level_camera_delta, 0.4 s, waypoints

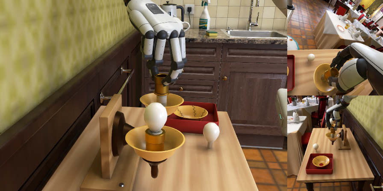R 49 200 734, 0 100 1, 63 1 -77, 30, tips 22 40 176, 34 91 178, 9 92 178, -14 61 80, -31 59 72. Camera 413, 0 33 94, 100 -1 0

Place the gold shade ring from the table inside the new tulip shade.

R501509501500500500485t502522494i498489497m500489496r500500500l501500500
